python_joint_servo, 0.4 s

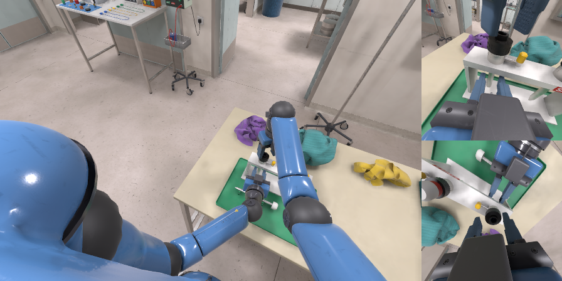R joints -27 48 55 0 -101 165, 631 66 204, 2 1 -100, -66 75 -1, 48. L joints -30 2 82 -65 -39 74, 602 67 102, 93 13 -34, 14 -99 0, 28. Torso joints 795. Base. Camera 99 37 867, 56 30 -77, 47 -88 0
right.servo_j([-0.473, 0.839, 0.953, 0.000, -1.766, 2.888])
right.gripper.move(0.048)
left.servo_j([-0.518, 0.033, 1.435, -1.139, -0.686, 1.292])
left.gripper.move(0.028)
torso.move(0.795)
base.move(0.000, 0.000, 0.000)

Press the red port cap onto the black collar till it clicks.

right.servo_j([-0.413, 0.549, 1.476, -0.003, -1.864, 2.741])
left.servo_j([-0.511, -0.044, 1.602, -0.869, -0.695, 0.869])
